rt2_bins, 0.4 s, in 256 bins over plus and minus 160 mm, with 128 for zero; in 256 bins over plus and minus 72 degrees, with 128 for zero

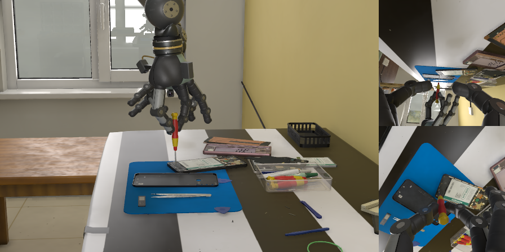R 341 50 800, 8 4 -100, 71 70 8, 5, tips 0 -13 144, 23 78 145, 0 11 146, -23 78 145. L 347 263 785, 0 -71 -70, 100 0 0, 29, tips 0 25 129, 23 -102 129, 0 -22 131, -23 -103 129. Base. Camera 307 -1061 1051, 6 97 -22, 100 -6 0

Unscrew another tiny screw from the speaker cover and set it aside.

0 129 128 128 128 129 216 255 128 128 128 128 128 128 128 128 128 128 128 128 128 128 128 128 128 128 196 128 128 128 128 128 128 128 128 128 128 128 128 128 128 128
